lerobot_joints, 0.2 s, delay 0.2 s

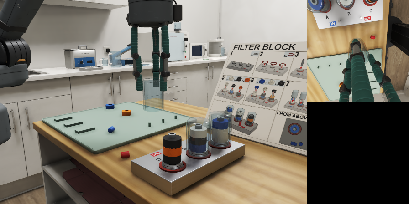R joints -33 84 27 77 -27 91 -24, 440 -225 174, 1 0 -100, -82 -57 0, 50. Torso joints 720. Base. Camera 40 -687 267, 64 74 -22, 75 -66 -2
{"j1.pos": -32.8, "j2.pos": 84.2, "j3.pos": 26.5, "j4.pos": 76.8, "j5.pos": -26.8, "j6.pos": 90.9, "j7.pos": -23.5, "grip.pos": 39, "t1.pos": 720.3, "forward.pos": 0.0, "left.pos": 0.0, "turn_left.pos": 0.0}

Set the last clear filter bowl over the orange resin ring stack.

{"j1.pos": -16.9, "j2.pos": 80.0, "j3.pos": 28.1, "j4.pos": 70.9, "j5.pos": -29.2, "j6.pos": 96.7, "j7.pos": -51.6, "grip.pos": 35, "t1.pos": 721.0, "forward.pos": 0.0, "left.pos": 0.1, "turn_left.pos": 0.0}
